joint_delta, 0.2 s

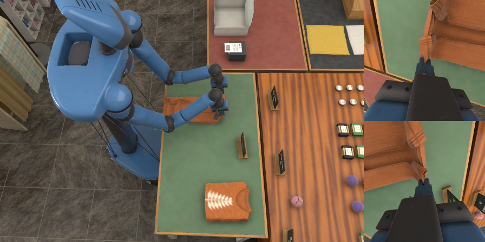R joints -21 26 99 -4 -112 -71, 576 -38 108, 24 2 -97, 97 0 24, 4. L joints -13 23 104 -2 -113 -79, 576 114 108, 24 -2 -97, -97 0 -24, 5. Torso joints 619. Base. Camera 439 -850 1699, -6 43 -90, 100 4 -5

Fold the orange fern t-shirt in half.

R483465569480492505497 L492463572494496504502 B500500500
